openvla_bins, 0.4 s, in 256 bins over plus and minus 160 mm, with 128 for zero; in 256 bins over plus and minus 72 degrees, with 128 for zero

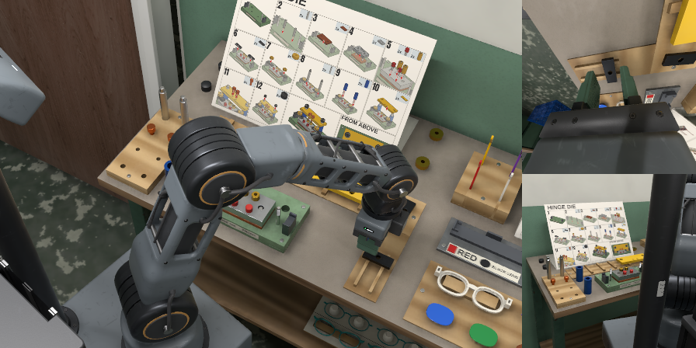R 204 115 1288, -2 62 78, 49 -68 55, 35. Base. Camera 1152, 1 -62 -78

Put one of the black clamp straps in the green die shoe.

136 141 138 128 128 128 94 128 128 128
